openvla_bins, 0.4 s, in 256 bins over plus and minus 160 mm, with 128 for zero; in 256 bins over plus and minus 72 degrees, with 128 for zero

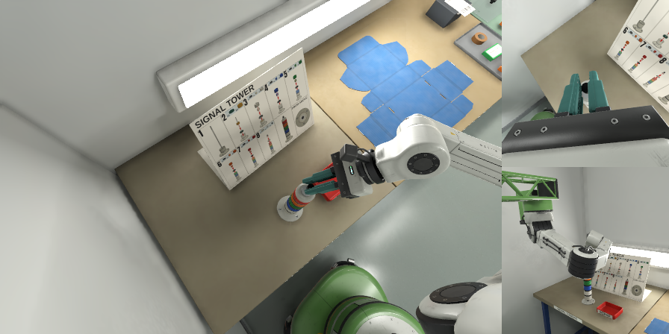R 139 44 581, -72 31 62, -13 -94 33, 15. Base. Camera 860, 2 -33 -94

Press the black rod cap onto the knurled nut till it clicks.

128 132 138 128 128 128 0 128 128 128
